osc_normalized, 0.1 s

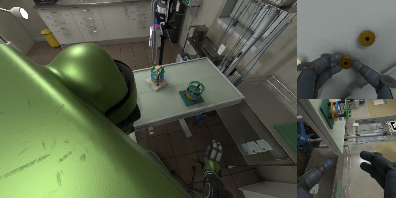R 407 -71 198, 90 40 -17, 16 7 99, 49, tips 0 -34 145, 12 33 146, -12 33 146. L 185 668 28, -2 -1 -100, 95 32 -2, 17, tips 0 18 145, 12 -17 146, -12 -15 147. Base. Head 52 57. Camera 74 57 812, 34 43 -84, 79 -62 0

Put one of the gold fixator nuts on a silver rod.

[0.000, 0.000, 0.000, 0.000, 0.000, 0.000, 0.22, 0.000, 0.000, 0.000, 0.000, 0.000, 0.000, 0.000, 0.000, 0.000, 0.000, 0.000, 0.035, 0.000, 0.000, 0.000, 0.97, 0.000, 0.000, 0.000, 0.000, 0.000, 0.000, 0.000, 0.000, 0.000, 0.000, 0.000, 0.000, 0.000, 0.000]
